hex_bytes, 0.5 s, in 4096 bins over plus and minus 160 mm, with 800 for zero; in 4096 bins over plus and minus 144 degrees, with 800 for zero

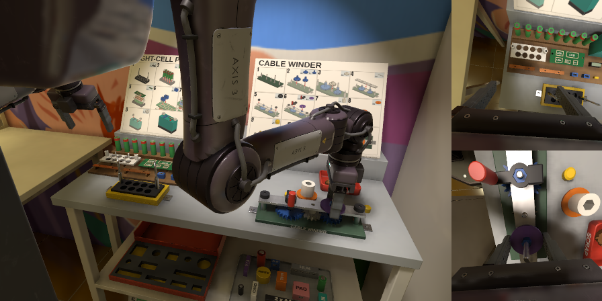R 263 404 546, 0 100 0, 23 0 97, 57. L -380 273 730, 7 94 34, 98 0 -19, 110. Base. Camera 457, 0 43 90, 100 -1 0

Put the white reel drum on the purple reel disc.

7F97FD7E88008008005DC800800800800800800000800800800
